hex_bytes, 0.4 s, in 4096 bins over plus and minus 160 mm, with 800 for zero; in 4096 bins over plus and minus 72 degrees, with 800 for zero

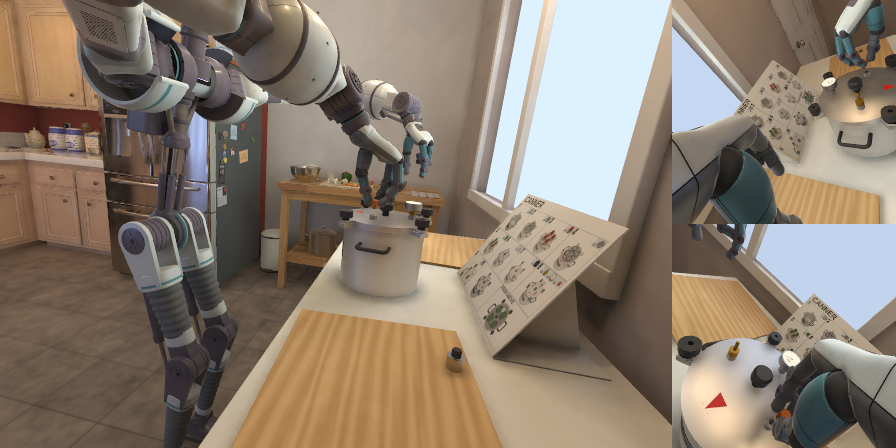R 102 115 768, -2 100 0, 98 2 20, 7, tips 21 44 153, 33 69 154, 9 74 155. L 275 64 1116, -1 100 0, -45 0 89, 37, tips 21 -19 154, 21 -97 155, 9 -55 93. Base. Camera 1213, 2 24 97, 100 -8 0

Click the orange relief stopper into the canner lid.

812801879800800800FFF8007F380D800800800804812801800800800800800800B1C800800800800800800800800800800800800
